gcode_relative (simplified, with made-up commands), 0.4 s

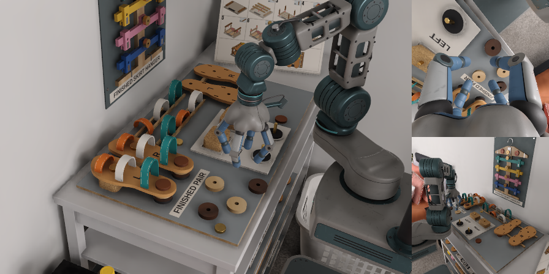R 374 134 109, 0 0 -100, -8 100 0, 62, tips 0 -40 158, 41 0 158, 0 40 157, -40 0 157. Base. Camera 37 1078 876, 34 -73 -59, -88 -47 6

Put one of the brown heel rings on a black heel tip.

G91 G1 X11.9 Y98.0 Z-19.0 A0.0 B0.0 C0.0 S61.8
